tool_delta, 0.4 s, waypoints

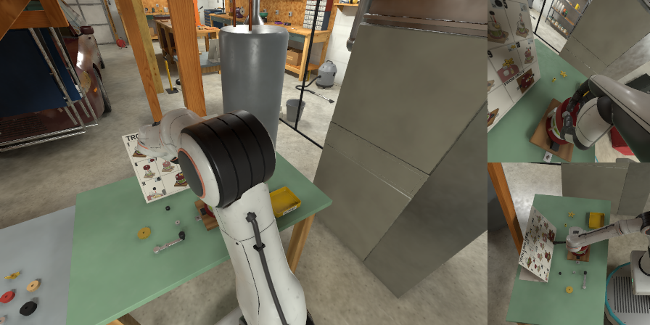R -140 584 589, 3 100 1, 88 -3 48, 1, tips 23 49 154, 27 81 157, 9 62 94, -14 58 84, -30 58 76. Base. Camera 722, 0 63 77, 100 0 0

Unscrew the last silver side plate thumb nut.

R502503502499503413499t503516493i502485492m500501496r499501496l500501496 B501499500
